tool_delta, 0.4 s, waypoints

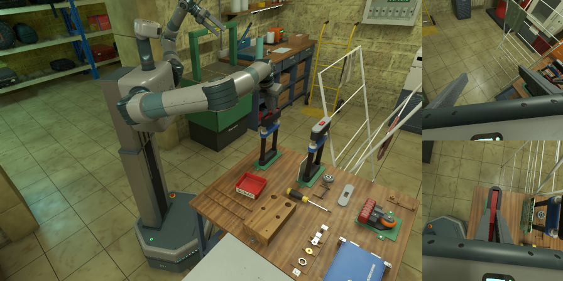R 265 570 1093, 26 92 28, 74 -1 -68, 13. L 38 282 1618, 75 66 -3, 26 -34 -90, 128. Base. Camera 1709, -4 56 83, 100 7 0

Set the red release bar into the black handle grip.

R500501500500500500517 L500500500500500500500 B500500500
